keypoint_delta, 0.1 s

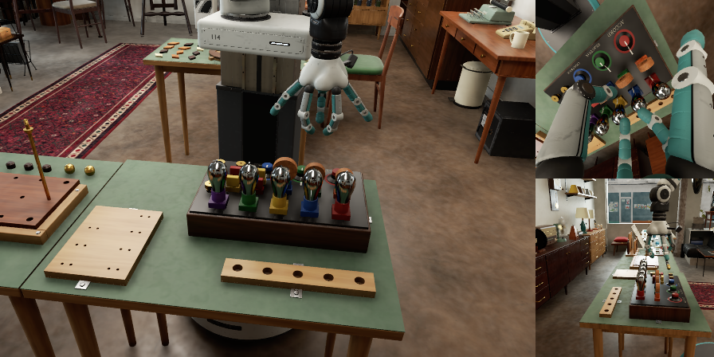R 124 375 841, 1 100 1, -14 1 -99, 45, tips 0 -32 146, 106 -35 136, 17 24 146, -17 24 146, -104 -34 136. Base. Camera 633, 2 53 85, 100 -3 0

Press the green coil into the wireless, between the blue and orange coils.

R500486500503499523497500478t500488500i505499496m508510500r492511500l492497493
